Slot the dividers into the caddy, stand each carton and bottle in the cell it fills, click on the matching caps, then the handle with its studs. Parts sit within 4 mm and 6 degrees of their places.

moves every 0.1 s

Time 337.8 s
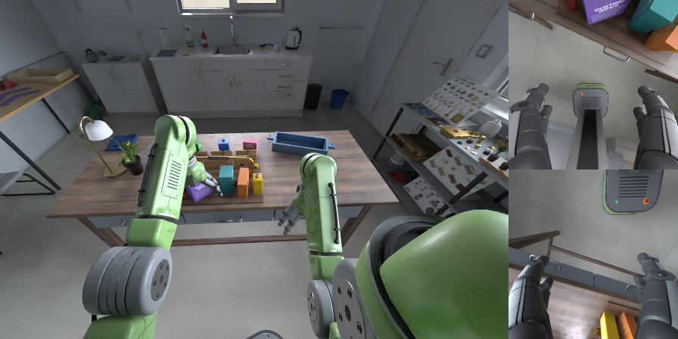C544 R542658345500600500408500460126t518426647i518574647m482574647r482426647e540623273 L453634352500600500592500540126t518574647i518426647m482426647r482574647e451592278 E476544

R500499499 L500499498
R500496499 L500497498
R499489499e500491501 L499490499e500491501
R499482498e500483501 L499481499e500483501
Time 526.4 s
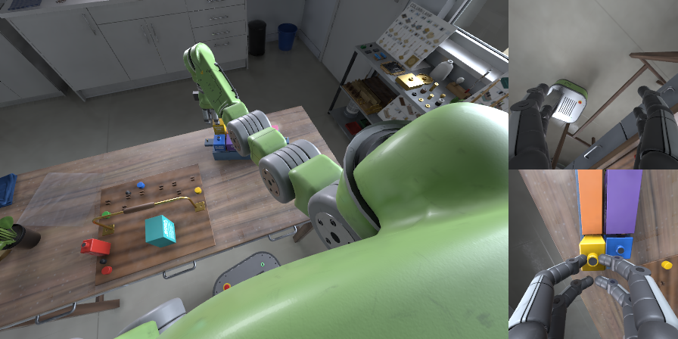C560 R458658399500600500502500400014t518485647i518515646m482510645r482493645e498604334 L366670167500600500417500555126t518574647i518426647m482426647r482574647e430623207 E470560

R501503499
hold
hold
hold
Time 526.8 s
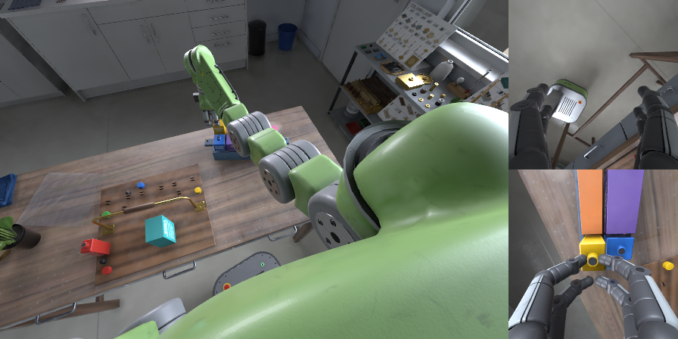C560 R458659399500600500502500400014t518485647i518515646m482510645r482493645e498604334 L366670167500600500417500555126t518574647i518426647m482426647r482574647e430623207 E470560

R502503500501501500500
R502507500
R502513499501501500500
R501517499
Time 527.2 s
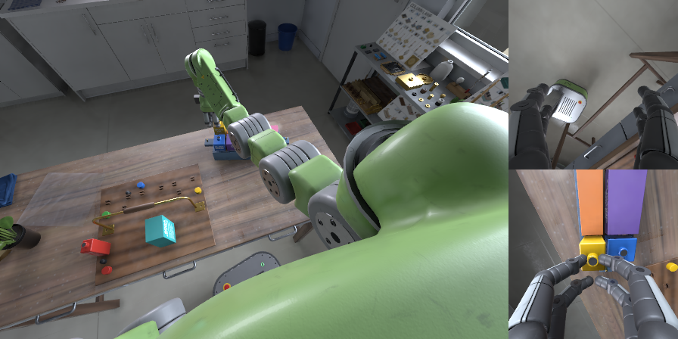C560 R458662400500600501501501400014t518485647i518515646m482510645r482493645e499606333 L366670167500600500417500555126t518574647i518426647m482426647r482574647e430623207 E470560

R501519499
R501517500t500505498i500494498r500500499
R502514500i500495499
R502511499i500494498m500499500
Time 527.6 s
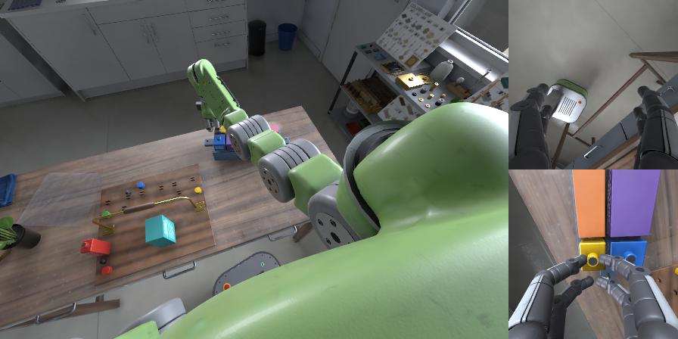C560 R458670400500600501501501400014t518485646i518515647m482510645r482493644e499607333 L366670167500600500417500555126t518574647i518426647m482426647r482574647e430623207 E470560

R502506499i500494498m500500499r500499500
Rt500504499
Rm500501500
hold
Rt500503499i500496499
Rt500501500i500499500
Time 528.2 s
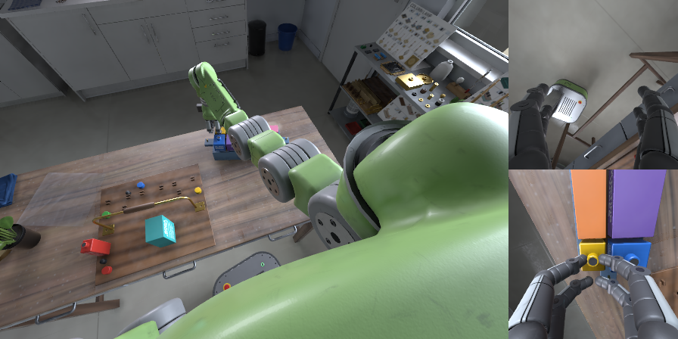C560 R458671400500600501501501400015t518485647i518515647m482510644r482492644e499607333 L366670167500600500417500555126t518574647i518426647m482426647r482574647e430623207 E470560

Rt500499500i500501500
Rt500499500m500501500r500498500
Rt500498500i500502500m500502500r500497500
Rt500498500i500503500m500503500r500497500
Rt500497499i500505500m500503499r500497500
hold
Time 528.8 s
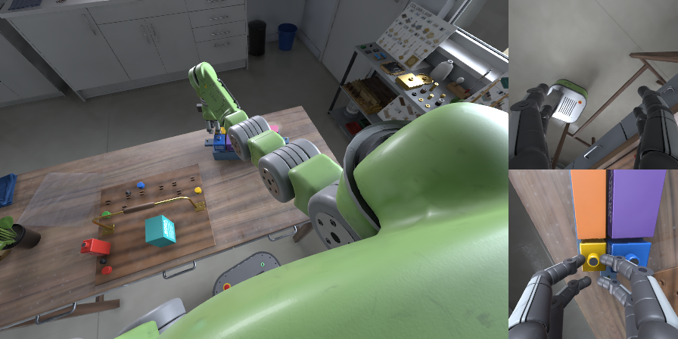C560 R458671400500600501501501400021t518481646i518518646m482513644r482488644e499607333 L366670167500600500417500555126t518574647i518426647m482426647r482574647e430623207 E470560

Rt500499500i500504500m500501500
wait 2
Ri500502501
hold
Ri500501501
hold
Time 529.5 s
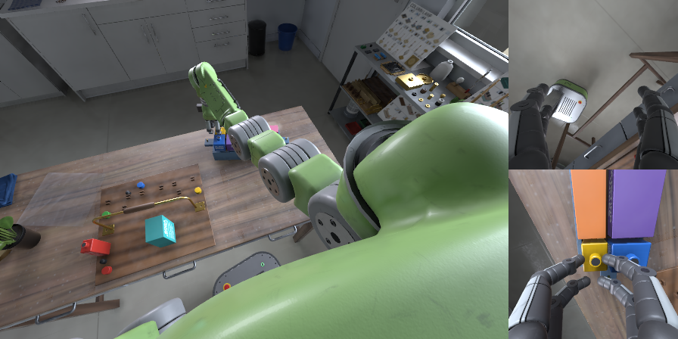C560 R458671400500600501501501400024t518480647i518521646m482514644r482488644e499607333 L366670167500600500417500555126t518574647i518426647m482426647r482574647e430623207 E470560

R501498499t500497500i500503501m500504501r500495501
R501487499t500492500i500510501m500512502r500487502
R501476497t500487500i500515500m500518502r500481502
R497475487500504500500t500484500i500516500m500520502r500479502
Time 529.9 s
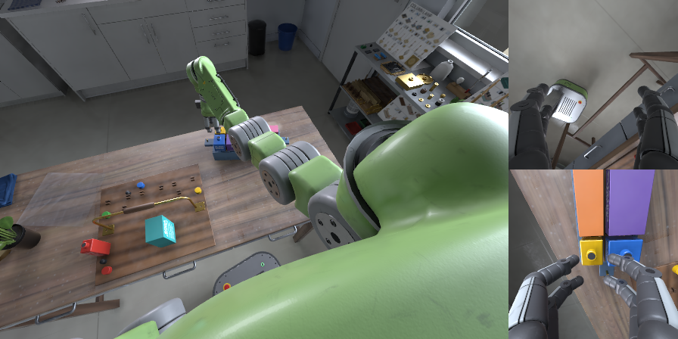C560 R458665399500600502500502400046t518470647i518532647m482527646r482473646e499607332 L366670167500600500417500555126t518574647i518426647m482426647r482574647e430623207 E470560

R493480475500509500500t500483500i500516500m500520501r500479501
R488487462500513500500t500487500i500511499m500515500r500485500
R485493453499515500500t500493500
R484497450499516500500
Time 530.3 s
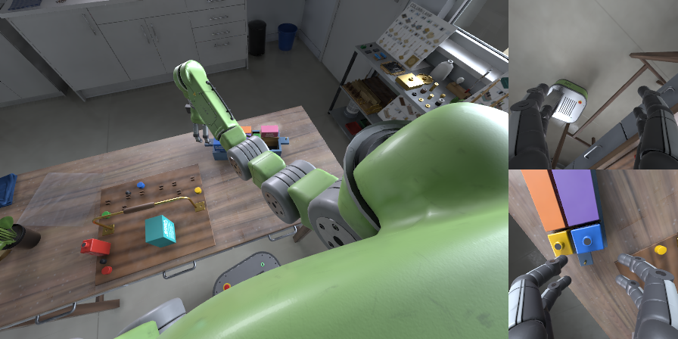C560 R452660382499600502481502402074t518455647i518545646m482544647r482456647e498616323 L366670167500600500417500555126t518574647i518426647m482426647r482574647e430623207 E470560

R483497450499517500500i500501500m500502500
R483497449498517500500
R483497450498517500500
R483497450499517499500
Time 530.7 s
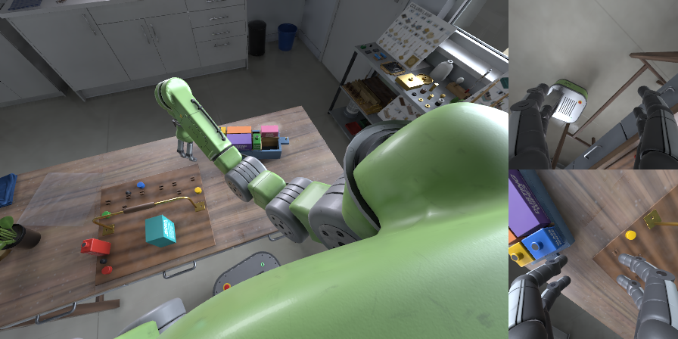C560 R444659361499600502457501410075t518455647i518545646m482545647r482455647e496623311 L366670167500600500417500555126t518574647i518426647m482426647r482574647e430623207 E470560

R483497450499517499500
R483497449499517500500
R483497449499517500500
R483497449498516500500
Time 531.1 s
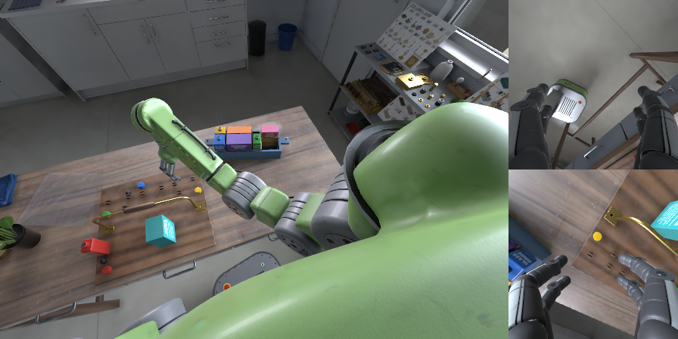C560 R436658339500600502436501423075t518455647i518545646m482545647r482455647e495624299 L366670168500600500417500555126t518574647i518426647m482426647r482574647e430623207 E470560

R483497450498516500500
R484497450499517500500
R484497450499517500500
R483496450499516501500
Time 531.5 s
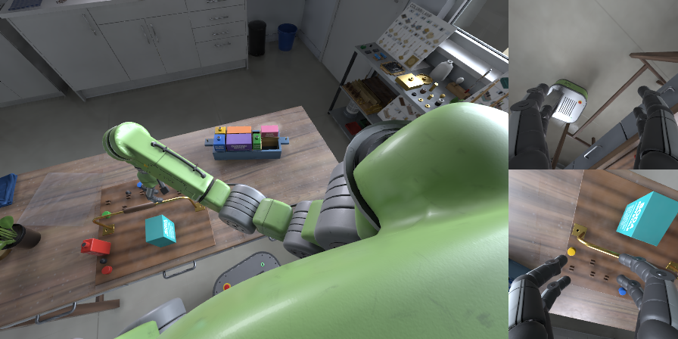C560 R428656318500600501419501442075t518455647i518545646m482545647r482455647e494622290 L366670168500600500417500555126t518574647i518426647m482426647r482574647e430623207 E470560

R483496451499516501500
R484497451499516500500
R485499453499516500500
R487504460499513501500
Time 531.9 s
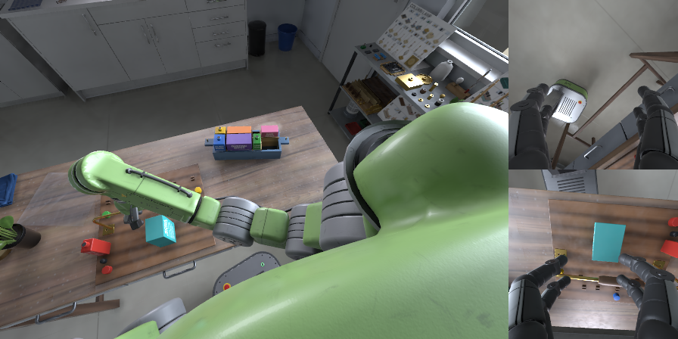C560 R421656298500600500407501462075t518455647i518545646m482545647r482455647e491621282 L366670168500600500417500555126t518574647i518426647m482426647r482574647e430623208 E470560

R490510469499510501500
R494514480500507501500
R498515490500504500500
R501510496
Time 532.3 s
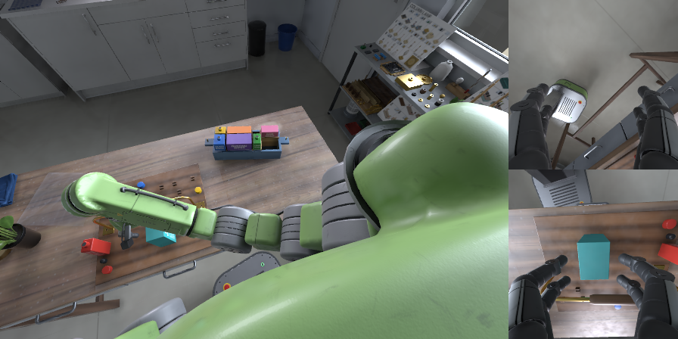C560 R418662290501600500404501471075t518455647i518545646m482545647r482455647e489626278 L366670168500600500417500555126t518574647i518426647m482426647r482574647e431623208 E470560

hold
hold
hold
hold
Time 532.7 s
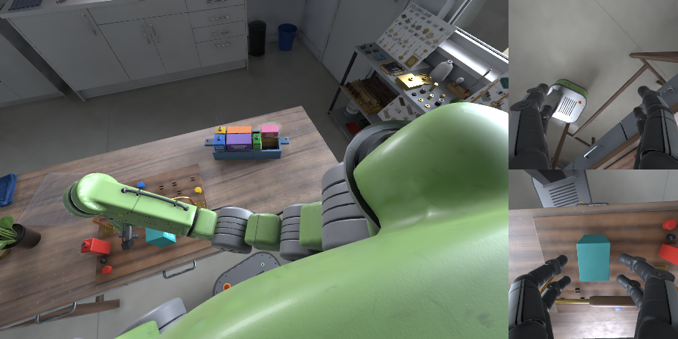C560 R418662290500600500404500471075t518455647i518545646m482545647r482455647e489627278 L366670168500600500417500555126t518574647i518426647m482426647r482574647e430623208 E470560

R501508500500500501500
R500516500
R500517501e502508500
R501513500e502504500
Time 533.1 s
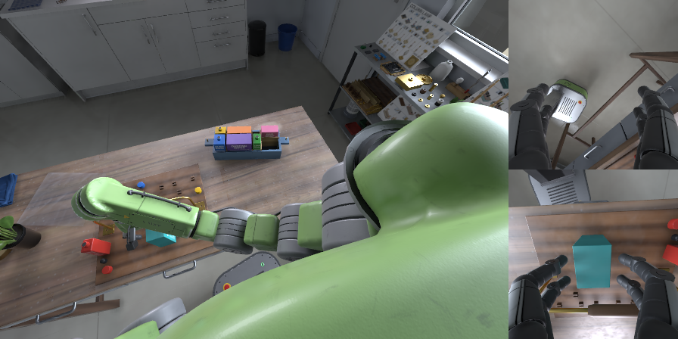C560 R417668290500600500404500471075t518455647i518545646m482545647r482455647e490630278 L366670168500600500417500555126t518574647i518426647m482426647r482574647e431623208 E470560

R502509499e502502499
hold
hold
Rt500502500i500497500m500497500r500503500
Rt500508500i500491500m500492500r500509500
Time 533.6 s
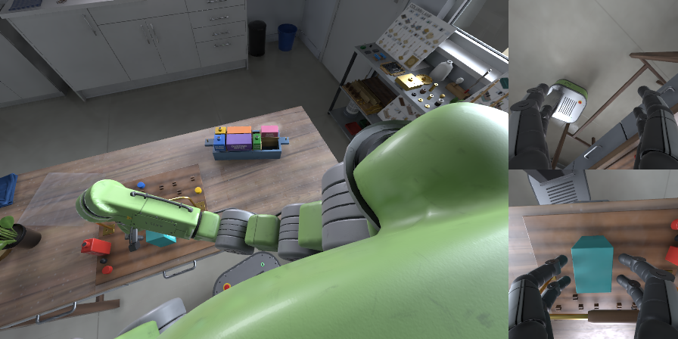C560 R417670290500600500404500471074t518455647i518545646m482545647r482455647e490631278 L366670168500600500417500555126t518574647i518426647m482426647r482574647e430624208 E470560

Rt500512500i500488500m500488500r500512500
Rt500512500i500488500m500488500r500512500
Rt500503500i500496500m500496500r500504500
Rt500505499i500492499m500492499r500509499
Rt500509497i500487497m500487497r500514497
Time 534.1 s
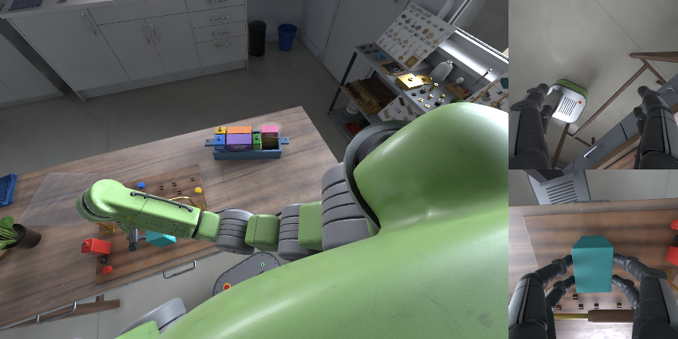C560 R417670290500600500404500471053t518466647i518534646m482534647r482466647e490630278 L366670168500600500417500555126t518574647i518426647m482426647r482574647e430623208 E470560

R501499500t500509498i500486497m500486497
hold
R501495500
R501491500i500488498m500488498
R501484500
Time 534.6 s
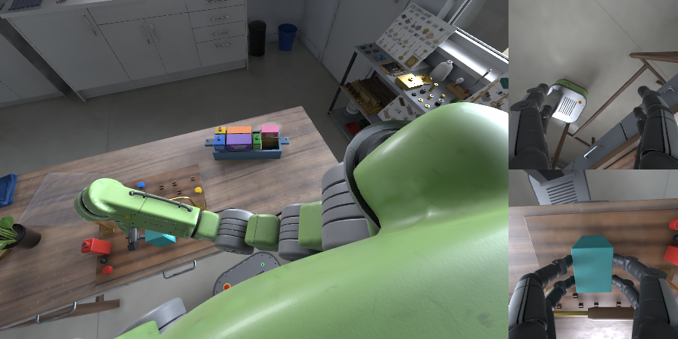C560 R418668290500600500404500471053t518466646i518534646m482534646r482466647e490630278 L366670168500600500417500555126t518574647i518426647m482426647r482574647e431623208 E470560

R502478500
R502474499
R502477499
R501485499
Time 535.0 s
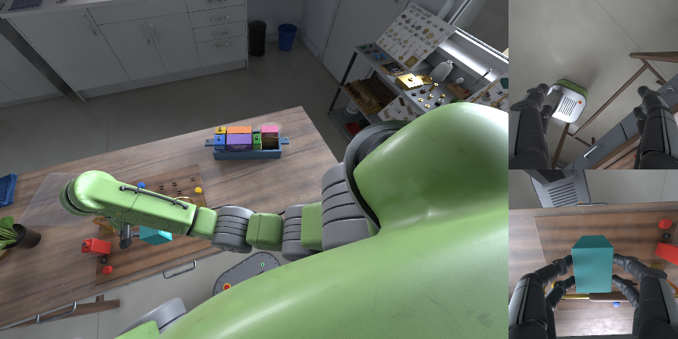C560 R418659290499600500404499471053t518466646i518534646m482534647r482466647e489625278 L366670168500600500417500555126t518574647i518426647m482426647r482574647e431623208 E470560

hold
hold
hold
R502484500
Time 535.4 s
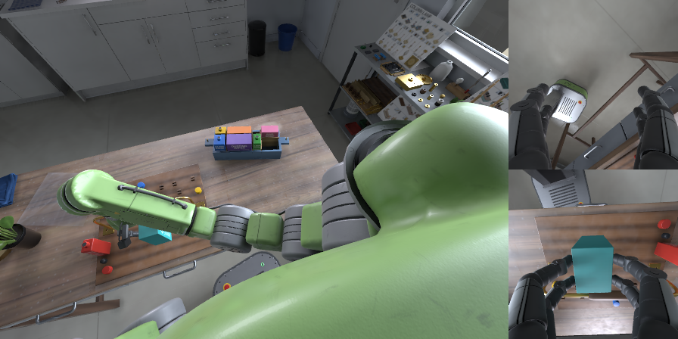C560 R418659290500600500404500471053t518466646i518534646m482534647r482466647e489624278 L367670168500600500417500555126t518574647i518426647m482426647r482574647e431623208 E470560

R502468500
R502455500
R502450500
R502451504500498501500
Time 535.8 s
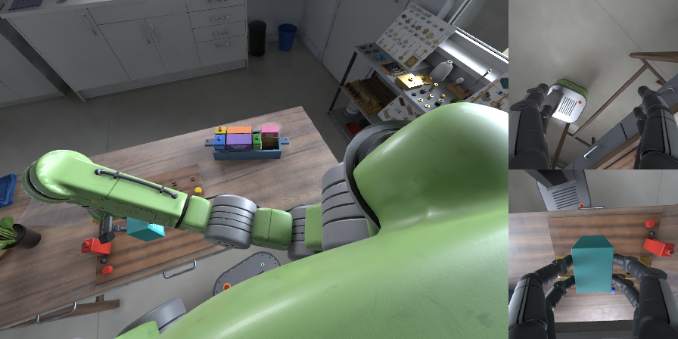C560 R418640290499600500404499471052t518466646i518534646m482534647r482466647e489608278 L366670168500600500417500555126t518574647i518426647m482426647r482574647e431623208 E470560

R503457512500497502500
R505466524501494504500
R506474536502492505500
R507483546502490502500
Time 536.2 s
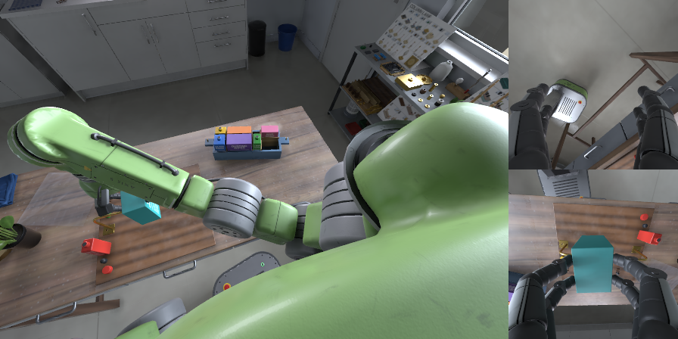C560 R419627303494600501408495461052t518466646i518534646m482534647r482466647e491597282 L367670168500600500417500555126t518574647i518426647m482426647r482574647e431623208 E470560

R508490551501488498500
R508496553501488497500
R509499553500488498500
R513501552500487499500
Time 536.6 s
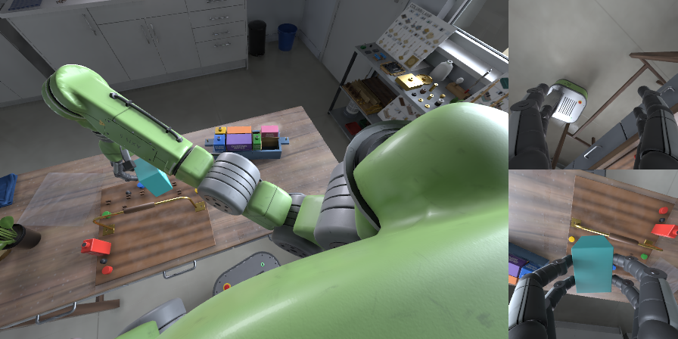C560 R423627326498600500417498445052t518466646i518534646m482534647r482466647e489592292 L367670168500600500417500555126t518574647i518426647m482426647r482574647e431623207 E470560

R518501551501487499500
R522502549501488499500e505489522 Le499501500
R524502548500488499500
R527502546500488500500
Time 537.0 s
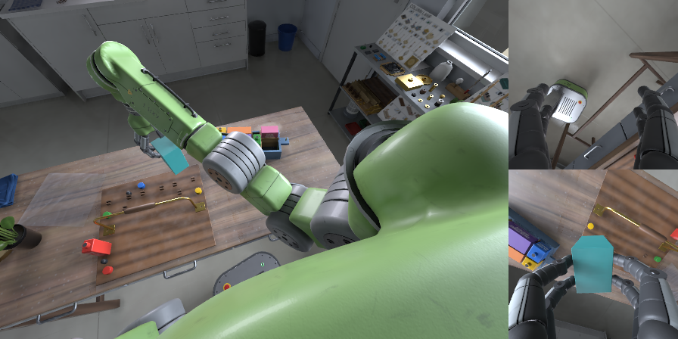C560 R431629347499600499429499430052t518466646i518534646m482534647r482466646e491588302 L366670168500600500417500555126t518574647i518426647m482426647r482574647e430624207 E470560

R531503545501488500500e510504521
R534502542501488500500e513504519
R537502540501488500500
R540501536501488500500
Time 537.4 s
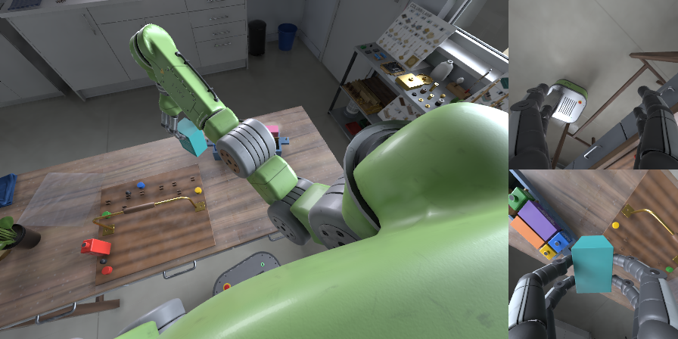C560 R446630365499600499443499418052t518466646i518534646m482534647r482466646e497588310 L366670167500600500417500555126t518574647i518426647m482426647r482574647e430624207 E470560

R544503532501488500500e519504513
R546503529501487500500
R548503526500487500500e521506510 Le500500500
R550502523500488500500
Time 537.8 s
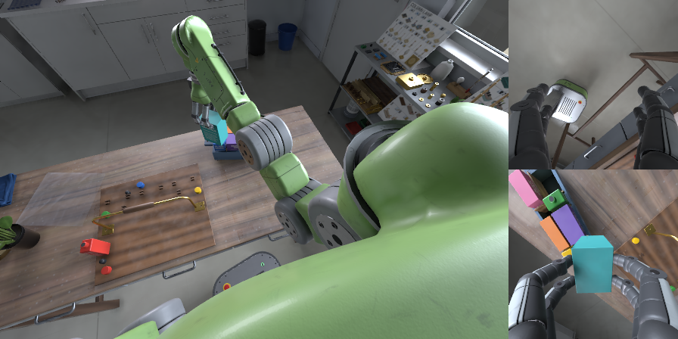C560 R466631378499600499460499409052t518466646i518534646m482534647r482466647e506589315 L366669167500600500417500555126t518574647i518426647m482426647r482574647e430623207 E470560

R551503520501488500500
R552502517501488499500
R553502513500488499500
R554502510500488499500
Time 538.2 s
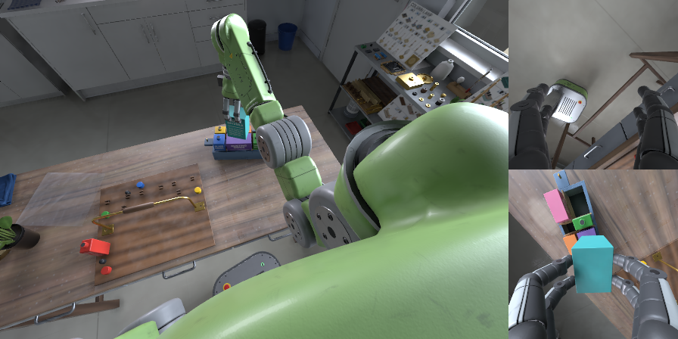C560 R488633385499600500477499403052t518466646i518534646m482534647r482466646e516590316 L366669167500600500417500555126t518574647i518426647m482426647r482574647e430623207 E470560

R555502508500488500500
R554503505500488500500
R553504503500488499500
R546509501500489499500
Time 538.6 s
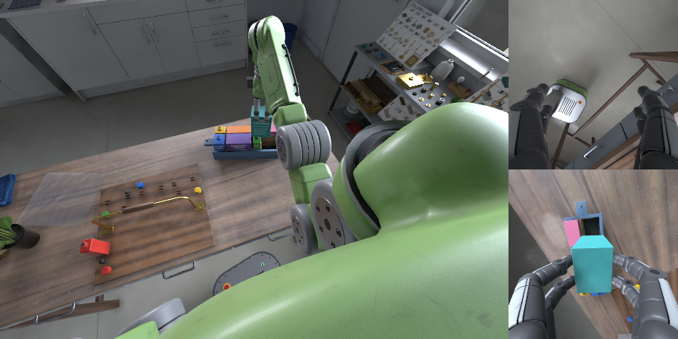C560 R511636387499600499495499400052t518466646i518534646m482534647r482466647e526590314 L366669167500600500417500555126t518574647i518426647m482426647r482574647e430623207 E470560

R537513500500491499500
R524515500500495499500
R512515500500498500500
R505509499500499500500
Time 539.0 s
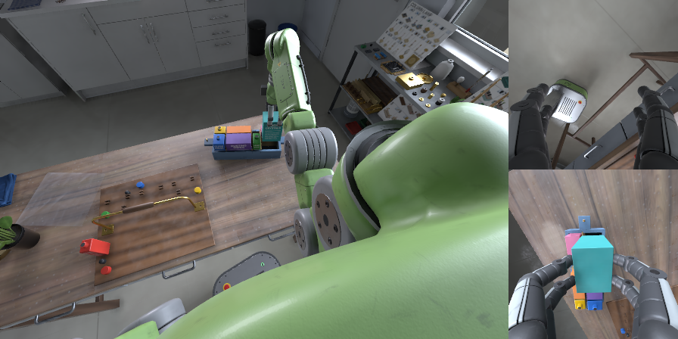C560 R519643387499600499502499400052t518466646i518534646m482534647r482466646e530594313 L366669167500600500417500555126t518574647i518426647m482426647r482574647e430623207 E470560

R501502499
hold
Re499522504
Re499522504
Re500521504
Re499522504
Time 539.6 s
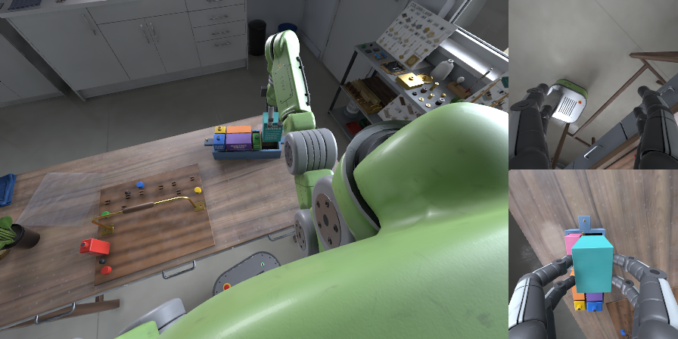C560 R519643387499600499502499400052t518466646i518534646m482534647r482466646e531594313 L366669167500600500417500555126t518574647i518426647m482426647r482574647e430623207 E470560

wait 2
R500503498
R499509497
R500514497
R501514499
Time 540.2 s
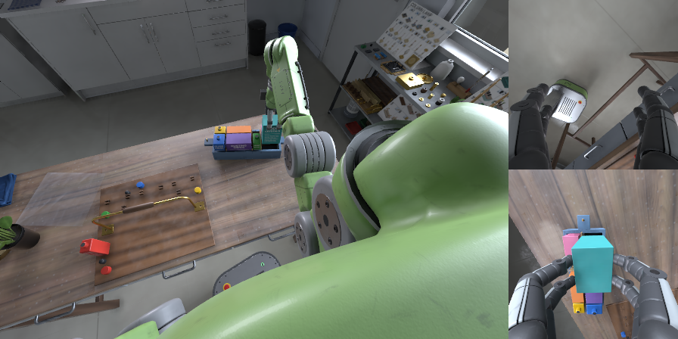C560 R519647387499600499502499400052t518466646i518534646m482534647r482466646e531597312 L366669167500600500417500555126t518574647i518426647m482426647r482574647e430623207 E470560

R501513499
R501509500501500500500
R501507499
R500503499
